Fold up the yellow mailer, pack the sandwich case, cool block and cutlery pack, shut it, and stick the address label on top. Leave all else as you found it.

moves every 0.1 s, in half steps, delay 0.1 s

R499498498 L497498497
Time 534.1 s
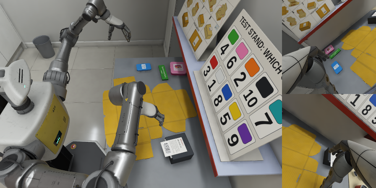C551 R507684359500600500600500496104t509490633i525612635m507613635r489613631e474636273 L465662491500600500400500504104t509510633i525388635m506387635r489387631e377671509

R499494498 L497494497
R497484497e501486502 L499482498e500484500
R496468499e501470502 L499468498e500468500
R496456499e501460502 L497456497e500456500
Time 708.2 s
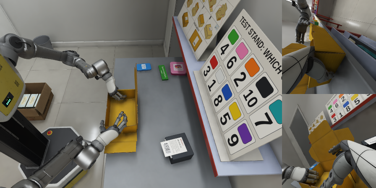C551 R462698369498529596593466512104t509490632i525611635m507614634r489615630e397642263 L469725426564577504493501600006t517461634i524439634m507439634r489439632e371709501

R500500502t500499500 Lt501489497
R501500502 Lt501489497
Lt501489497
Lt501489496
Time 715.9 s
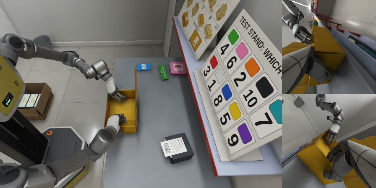C551 R472714365539590522488481598035t514525634i525576636m506576636r489576631e407629275 L469725426564576505493500600006t517461634i524439634m507438634r489439632e372709500

R501540504481508501500 Lt501489497
R501536502481508503500 Lt501489497
R501532502485506509500 Lt501489497
R501526502491504510500 Lt501489497
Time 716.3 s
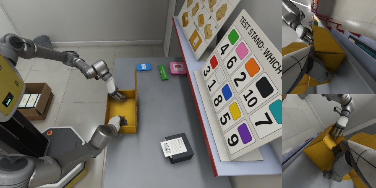C551 R472722365538592507494494600034t514525634i525575635m506576636r489576631e411627281 L469725426564576505493500600006t517461634i524439634m507438634r489439632e372709500

R501516502 Lt501489496
Lt501489496
R499502498500500502500 Lt501489496
Lt501489497
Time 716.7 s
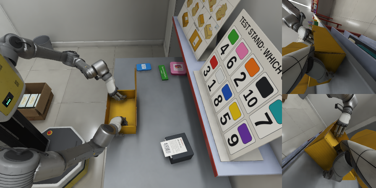C551 R473724365534594505496496600035t514525634i525577635m506577636r489576631e413626285 L469725426564576505493500600006t517461634i524439634m507438634r489438632e372709500

Rm500499499 Lt501489497
Rt500501500i500498500m500497499r500498500 Lt501489497
Rt501504501i500499500r500495500 Lt501489497
Rt501504500m500499500r500495500 Lt501489496
Rt501504500i500499500r499495500 Lt501489496
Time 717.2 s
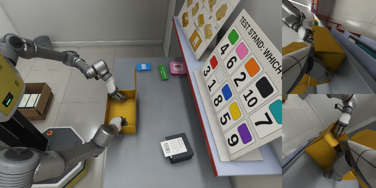C551 R472725365534594505496496600033t515527634i525578636m506576635r489573632e413625286 L469725426564576505493500600006t517461634i524439634m507438634r489438632e372709500

Rt501505500r499500500 Lt501489496
R500500500 Lt501489497
Rt501503500 Lt501489497
Rt501504500 Lt501489497
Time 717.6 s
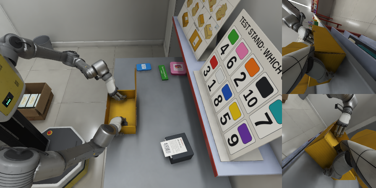C551 R472725365534594505496497600028t516533634i525578636m506576636r488573632e413625286 L469725426564576505493500600006t517461634i524439634m507438634r489438632e372709500

Lt501489496
Rt500499500i500498500r500499499 Lt501489496
Rt501513495i499489497m500495498r500497499 Lt501489496
Rt503527489i498482495m500490497r501495499 Lt501489497
Rt504535484i498477493m500488496r501495499 Lt501489497
R500500502t504534485i498479494r500495499 Lt501489497
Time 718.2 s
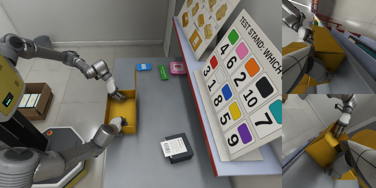C551 R472725364534594505496496600022t516536633i525575635m507574635r489571631e413625285 L469725426564576505493500600006t517461634i524439634m507438634r489438632e371709500

Rt503533485r500495499 Lt501489497
Rt503532485i498483495m499493498r500496499 Lt501489496
Rt503531485i498485495m499493498r500496499 Lt501489496
Rt503530486r500496499 Lt501489496
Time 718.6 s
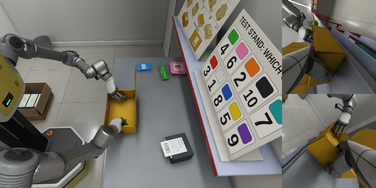C551 R473725364534594505496497600010t517541632i524567634m506568633r489567630e413625285 L469725426564576504493500600006t517461634i524439634m507438634r489439632e371709501

Rt502530486 Lt501489497
Rt502529486i499489497r500497500 L500516502t501489497
Rt502529486m500496499r500499500 Lt501488497
Rt501529486m500495499r500498500 Lt501488496
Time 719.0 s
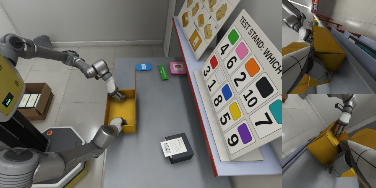C551 R473725363534594504496497600004t518544632i524564633m506565633r489565630e413625285 L469725426564576504493500600006t517462634i524440634m507439634r489439632e371709501

R496498509506498500500t501529485r500497499 Lt501488496
R496498507513498499500t501529485 Lt501488496
R497496505515500500500t501529485r500497499 Lt501488496
R499496506514500501500t501529485 Lt501488496
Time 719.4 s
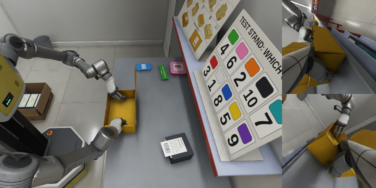C551 R473725363534593509496492600004t518544632i524564634m506565633r489565630e412628283 L469725426564576504493500600006t517462634i524440634m507439634r489439632e371709501

Rt500528485m500495497r500496499 Lt501488496
Rt500528486 Lt501488497
Rt500528486r500495498 Lt501488497
Rt499527486m500494497 Lt501488496
Rt499527486 Lt501488496
Rt499527486i499491496 Lt501488496
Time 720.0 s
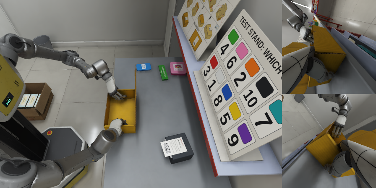C551 R473725363534593513496487599004t518544632i524564633m506565633r489565631e410631280 L469725426564576504494501600006t517461634i524440634m507439634r489439632e371709501

Rt499527486 Lt501488496
Rt499527487 Lt501488496
R496498509501500496500t498523489i500493498m500495497 Lt501488496
R493500511494502482500t496518492i500496499m500496498r500496498 Lt501488496
R489502512489502468500t495514494i500498500m500497498 Lt501488497
R487502511489502460500t495512496i501500500m499498499r500497499 Lt501488497
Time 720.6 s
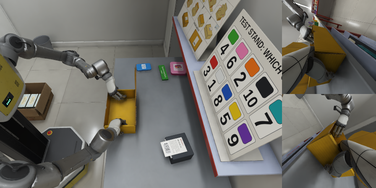C551 R473725363542590510496491600005t518544632i524564634m507565633r489565630e409633278 L469725426564576504494501600006t517462634i524440634m507439634r489439632e371709501

R489506510492502459500t494510496i501502500m500499499r500498499 Lt501488496
R492508508496502466500t494510497i500503501r500499500 Lt501488496
R492512506498502475500t495510496i499498499m500501500 Lt501488496
R494520507t501513496i499496499m500501502r500501501 Lt501488496
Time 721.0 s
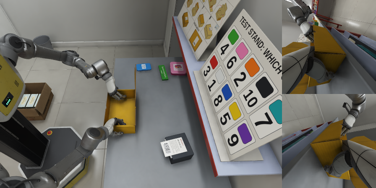C551 R472725364563578504497497600008t517541633i525566634m507564632r489564630e404646270 L469725426565576504494501600006t517461634i524440634m507439634r489439632e371709501

R495526505499500489500t501513496 Lt501488496
Rt501512496 Lt501489496
Rt501512496 Lt501489497
R497524505t501512496i500499500r500499500 Lt501489497
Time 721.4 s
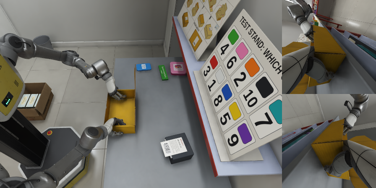C551 R472725364563577501499499600007t517541633i524563633m507565634r489565631e403648270 L469725426565576504493501600006t517461634i524440634m507439634r489439632e371709501

Rt501511496 Lt501488497
R497520505501496490500t501511496 L500514500t501487496r500503499
R497512503500498494500t501511496 L500506500499500496500t501486495i500503499
R500500502501498496500t501511496 L500498500500500498500t501486495
R501488496t501512496i500498499 L498488493500498498500t501486495
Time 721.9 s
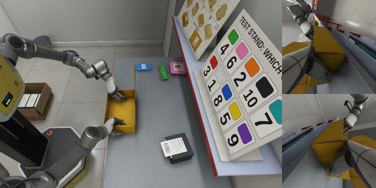C551 R472725364562578501499499600007t517542633i524564634m507565634r489564631e404646271 L468725426564577504493500600006t517461634i524440634m507439634r489439632e372709501

R502480490501498494500t501512497m500499500 L495482488499496498500t501486495m500502499
R500482492501498496500t501511497 L492484490t501487495
Rt501511496i499497499 Lt501486495
R495496503t501511496i499496499m500498499r500498499 Lt501486495
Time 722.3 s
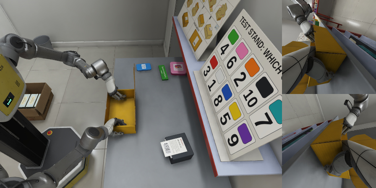C551 R473723362563578502499499600006t517543634i525564634m507565634r489565631e403644269 L468723425564577505492500600005t517461634i524440634m507439634r489439632e372709500

Rt501511496 L500498500t501486495
Rt501511496 Lt501486495 B501500500
Rt501512496 Lt501486496 B508500500
Rt501512496m500499500 Lt501486495 B520500500
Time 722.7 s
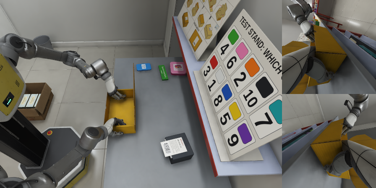C551 R472723362563578502498499600006t517543634i524564634m507565634r489565631e403644269 L468723425564576505492500600005t517461634i524440634m507439634r489439632e372709500

Rt501512496 Lt501486495 B532500500
Rt501512496 Lt501486495 B540500500
Rt501512496r500499500 Lt501486495 B542500500
Rt501512495 Lt501486495 B538500500
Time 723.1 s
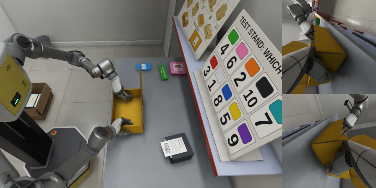C551 R485723363563577502498499600006t517542634i524564634m507565634r489565631e415645270 L481723426564576505492500600005t517461634i524440634m507439634r489439632e385709500

Rt501512495 Lt501486495 B530500500
Rt501512496r500498499 Lt501486495 B518500500
Rt501512496 Lt501486496
Rt501512496 Lt501486496
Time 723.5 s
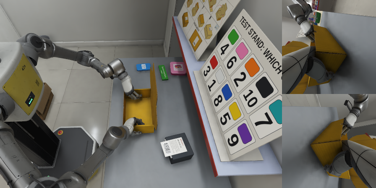C551 R498723363563578502498499600006t517542634i524564634m507565634r489565631e428644269 L494723426564577505492500600005t517461634i524440634m507439634r489439632e397709501

Rt501512496r500499500 L494496499t501486496
Rt501512496 Lt501486495
Rt501512496 Lt501486495
Rt501512495r500498499 Lt501486495
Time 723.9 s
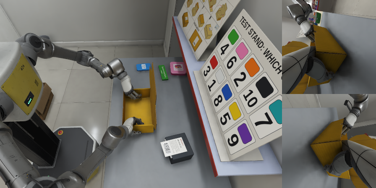C551 R497722363563577502498499600006t517542634i524564634m507565634r489565631e428644270 L493722426564576505492500600005t517461634i524440634m507439634r489439632e397709501

Rt501512495 Lt501486495
R496496501t501512495 Lt501486495
Rt500512496r500499500 Lt501486495
Rt500512496 Lt501487496
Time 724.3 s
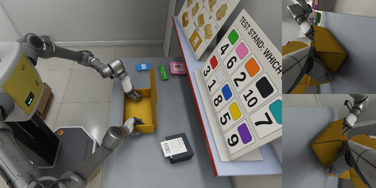C551 R498723363563577502498499600006t517542633i524564634m507565634r489565631e428644270 L493723426564576505492500600005t517461634i524440634m507439634r489439632e397709501

R498500500t500512496 L498500500t501487496
R498506500t500512496 L498504500t501487496
R498510501t500512496r500498499 L498510500t502486496
R498510501t500512496 L498512501t502487496
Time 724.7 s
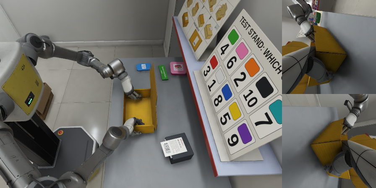C551 R498723363563578502498499600006t517543634i524564634m507565634r489565631e428645270 L493723426564577505492500600005t517461634i524440634m507439634r489439632e397709501

R498508501t500512496 L498508501t502486495
Rt500512495 Lt502487495r500504498
Rt500512495 L498502500t502487495
Rt500512496 Lt502487496
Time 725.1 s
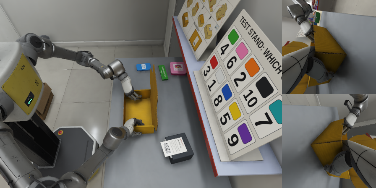C551 R498725363563578502498499600006t517543634i524564634m507565634r489565631e428646270 L493725426564577505491500600005t517461634i524440634m507439634r489439632e397709501

Rt500512496 Lt502487496r500503499
R498498500500500500500t500512496r500499500 L498498500500500500500t502487496
Rt500512496 Lt502486496
Rt500512496m500498499 Lt502487496
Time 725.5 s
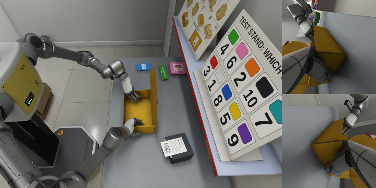C551 R498725363562578502499499600006t517543634i524564634m507565634r489565631e428645270 L493725426563577505491500600005t517461634i524440634m507439634r489439632e397709501

Rt500512496r500498499 Lt502487496
R498498500500500500500t500512496 L498498500500500500500t502487496
Rt500512496 Lt502487496
Rt500512496 Lt502487496
Rt500512496 Lt502487496i499504499
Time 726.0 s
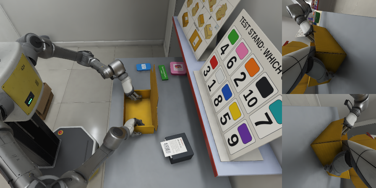C551 R498725363562579501499499600006t517543634i524564634m507565634r489565631e429645271 L493725426563578506492500600005t517461634i524440634m507439634r489439632e397709501

Rt500512496 Lt502487496
R498500501500500498500t500507498i500498500m500499500r500499500 Lt501493498i500502499m500501500r500502499
R498502501501500496500t500501500i500499500m500499500r500499500 L498502500499500496500t500499500i501500500m500501500r500501500
Rt500499500i500501500m500501500r500501500 Lt500501500i500499500m500499500r500499500
L498502501i500499500
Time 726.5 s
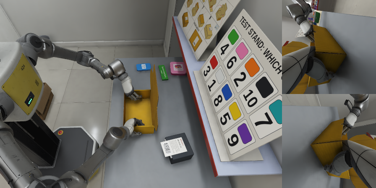C551 R498725363562578502499499600007t517542634i524564634m507565635r489565631e428646270 L493725426564577505492500600006t516462635i524439634m507439634r489439632e397709500

Rt500500499i500502500m500502500r500502500 Lt500500499i500498500m500498500r500498500
R498504500t500499500m500502500r500502500 Lt500501500m500498500
Rt499496500i500505500m500505500r500505500 Lt499504500i500495500m500495500r500496500
R498502500t498487500i500509501m500508501r500508500 Lt499509500i500490501m500492501r500490500
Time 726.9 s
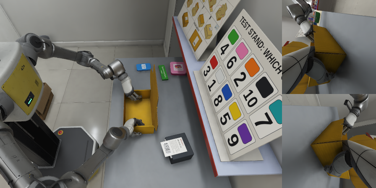C551 R498725363562578502499499600011t517540634i524566634m507567634r489568631e428646270 L493725426564577505491500600011t516464634i525437634m507436634r489436632e397709500

Rt497484500i500513501m500511501r500510500 Lt498511500i500487501m500489501r500487500
Rt498485500i500513501m500511501r500511500 Lt498511500i500486501m500488501r500487500
Rr500506500 Lt499508500m500491500
Ri500503500m500502500 Li500496500
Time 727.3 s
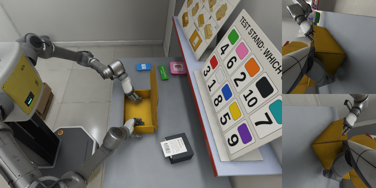C551 R498725363562578502499499600038t514525634i524579635m507579635r489578631e428646270 L493725426564577505491500600034t514474634i525424635m507425635r489423632e397709500

Rt500499500i500499500
hold
Ri500498500
hold
L500500502
R498500500
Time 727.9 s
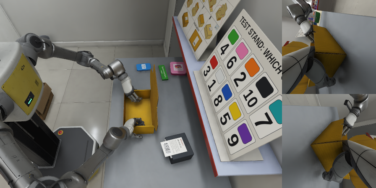C551 R498725363562578502499499600043t514521634i524581635m507581636r489581631e428646270 L493725426564577505491500600043t514479634i524420635m507420635r489420632e397709500

R498482500 L500482502
R498448500 L498448500
R498418500 L498418501
R496408499 L497408503
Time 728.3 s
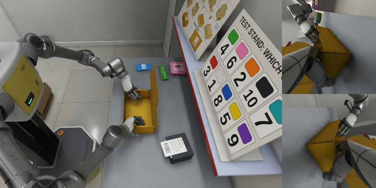C551 R498716363563578502499499600043t514521634i524581635m507581636r489581631e428637269 L494715426564576505491500600043t514479634i524420635m507420635r489420632e400705502

R495414486503504503500 L494416515497496505500
R491428463509514515500 L490428539490486514500e514470520
R484444434516526527500 L483444566481476524500
R478460406522536536500 L476462595472466536500
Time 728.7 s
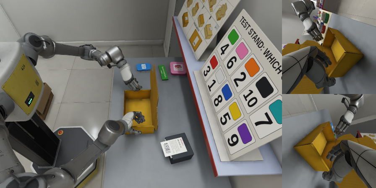C551 R496701357557582501506494600043t514521634i524581635m507581636r489581631e424625267 L492701431558581505485505599043t514479634i524420635m507420635r489420632e404700505

R474472390526542544500 L473472613469460542500
R476476384528544546500 L474476619468458544500
R478478389526542544500 L475478613471460542500e462478544
R481480402521536538500 L478482602474464539500e469482533
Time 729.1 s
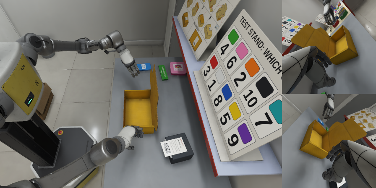C551 R489695331527596507543481588043t514521634i524581635m507581636r489581631e408606259 L485695457528596496451518585043t514479634i524420635m507420635r489420632e394693519

R485482414518532534500e475446508 L481484590477468533500
R488488435512524526500e481484495 L485488566483478525500
R490498465505512514500 L490494531493490513500
hold
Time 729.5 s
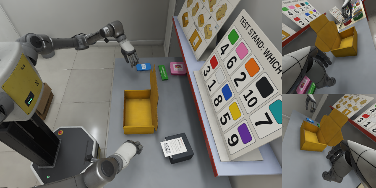C551 R486693319512598514560482578043t514521634i524581635m507581636r489581631e402600258 L481693471512598487435518574043t514479634i524420635m507420635r489420632e389691523

R500500500500500502500
hold
hold
hold
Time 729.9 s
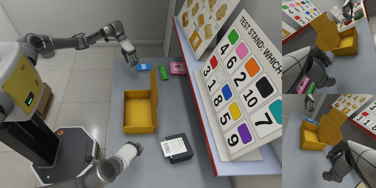C551 R487693318511598514561483577043t514521634i524581635m507581636r489581631e402600258 L481693471512599487434517573043t514479634i524420635m507420635r489420632e389690523

R496498499
R495498497 L496496499
hold
hold
hold
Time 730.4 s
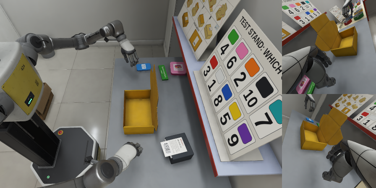C551 R486693318511598514561483578043t514521634i524581635m507581636r489581631e402599258 L481693471512599488434517573043t514479634i524420635m507420635r489420632e389690524

B503500500
B513500500
B526500500
B536500500
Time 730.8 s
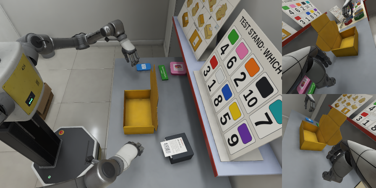C551 R489692318511598514561482577043t514521634i524581635m507581636r489581631e404600258 L483692471512598488434517573043t514479634i524420635m507420635r489420632e391690524

B540500500
B538500500
B530500500
B518500500
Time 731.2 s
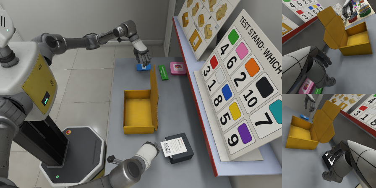C551 R507694319510599514561483578043t514521634i524581635m507581636r489581631e421600259 L502694471511599488434517573043t514479634i524420635m507420635r489420632e408690524

hold
hold
L496498499
hold
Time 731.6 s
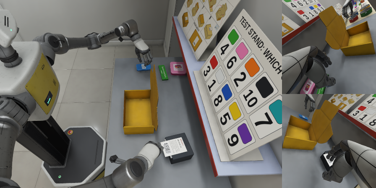C551 R508693319511598514561482578043t514521634i524581635m507581636r489581631e424599259 L503692471512599488434517573043t514479634i524420635m507420635r489420632e411690525

hold
hold
hold
hold
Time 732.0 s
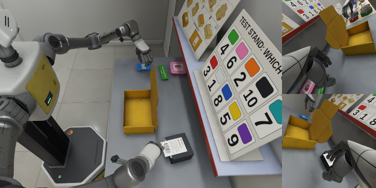C551 R509693319510599514561483578043t514521634i524581635m507581636r489581631e425599259 L504693471512599488434517573043t514479634i524420635m507420635r489420632e412690524

Lt500501500i500497500
Lt498514501i501482499m500490500r500496500
Lt495533498i501460492m500473497r500483499
Lt493547489i500448481m500451485r500463493
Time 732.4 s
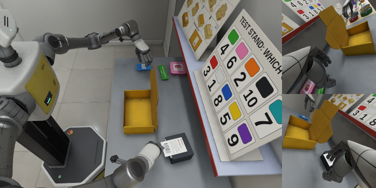C551 R509693319511598514561483578043t514521634i524581635m507581636r489581631e425599259 L504693471512599488434517573060t512487635i525408635m507414635r489417632e412690524

L498498500t495543482i499458478m499455482r500449481
Lt497529482m499466481r500456478
Li500492493r500475484
Lr500491492
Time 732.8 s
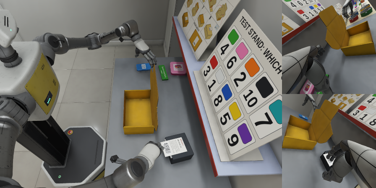C551 R509693319511598514561483578043t514521634i524581635m507581636r489581631e425599259 L504693471512599488434517573104t506537617i524359613m506361615r489362613e412690524

hold
L517504506500494500500t500498501i500503503m500504504r500504504
L555516518501480502500t501494503i500506506m500508507r500508508
L586526528502468507500t501492508i500509509m500510510r500511510
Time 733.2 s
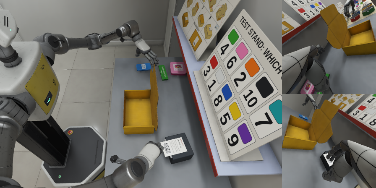C551 R509693319511598514561483578043t514521634i524581635m507581636r489581631e425599259 L507694472512599488432517571104t506538615i525360614m506360615r489360611e413690524

L598530529504464507500i500510509m500505504r500505504
L598528529505464505500t500496505i500505504m500505504r500504504
L595526530503464503500t500496503i500501500m500501500r500503503
L595528530504464501500t500496502i500501500m500502501
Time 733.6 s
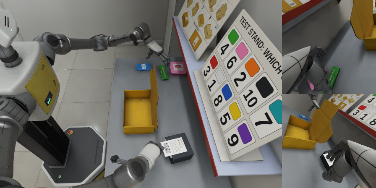C551 R509693319511599514561483578043t514521634i524581635m507581636r489581631e425599259 L528701479508599492415510551104t506530624i525369622m506368622r489368619e424689517

L595528530506464501500t500499501i500502502m500502502
L597528531505464503500t499499500i500501501m500501501
L597528531505464503500t499495502i500503501m500502500
L597530531505464503500t500499500i500501501m500501501
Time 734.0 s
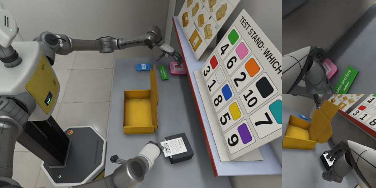C551 R509693319511598514561483578043t514521634i524581635m507581636r489581631e425599259 L549707486504600496404505528104t507528625i525370623m506370624r489370621e438685507

L595530530505464503500t499500500i500501501m500501501
L579532524506470501500t499497502i500503502m500502501
L542540515506482500500t500504498i500499500m500500501
L513538507505492497500t499503499i500499500m500499500
